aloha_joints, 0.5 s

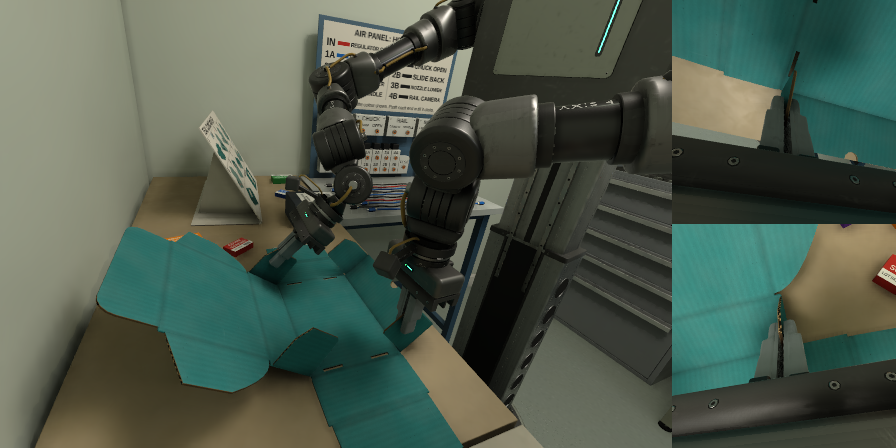R joints 61 16 -98 80 -50 -66 148, 605 -146 70, 64 -20 -74, -21 -97 8, 3. L joints 65 15 -92 80 -75 -22 147, 493 104 68, 2 -4 -100, -10 -99 4, 4. Torso joints 930. Base. Camera 812 351 394, -52 -75 -41, -84 53 10
[1.132, 0.257, -1.602, 1.404, -1.306, -0.389, 2.566, 0.03, 1.058, 0.277, -1.707, 1.399, -0.880, -1.144, 2.584, 0.03, 0.930, 0.000, 0.000, 0.000]

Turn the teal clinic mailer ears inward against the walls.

[1.128, 0.174, -1.648, 1.198, -1.214, -0.395, 2.415, 0.00, 0.933, 0.246, -1.435, 1.315, -1.111, -1.070, 2.604, 0.00, 0.929, 0.000, 0.000, 0.000]
